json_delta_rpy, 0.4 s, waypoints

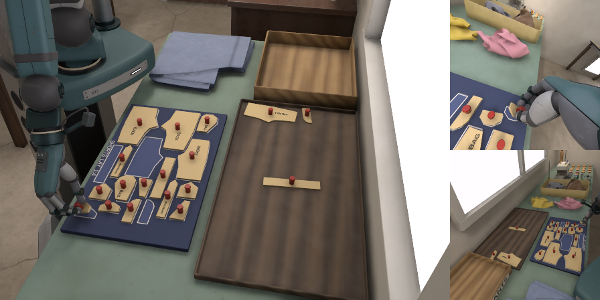R 395 -255 44, 22 28 -93, 33 -92 -20, 8, tips 15 36 124, 24 59 125, 7 58 125. Base. Camera 1023 -493 738, -50 55 -67, 74 67 0

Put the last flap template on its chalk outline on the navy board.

{"arm": {"position": {"x": 1.5, "y": 2.0, "z": -4.4}, "rotation": {"roll": -0.1, "pitch": -0.1, "yaw": 0.5}, "grip": 0.09, "thumb": {"thumb_x": 0.0, "thumb_y": -1.0, "thumb_z": 0.0}, "index": {"index_x": 0.0, "index_y": 1.0, "index_z": 1.0}, "middle": {"middle_x": 0.0, "middle_y": 1.0, "middle_z": 0.0}}, "base": {"forward": 0.2, "left": 0.0, "turn_left": 0.0}}
